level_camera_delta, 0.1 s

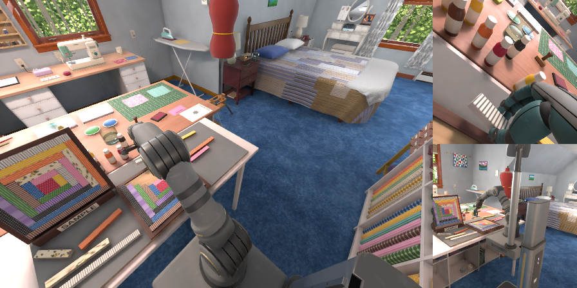R -339 593 518, 10 98 -15, -57 18 80, 18, tips 13 24 104, 20 54 105, 6 54 105. Base. Camera 670, 0 70 72, 100 0 0

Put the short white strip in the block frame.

R522500499497522498486t501509498i499496499m500496499 B500500500
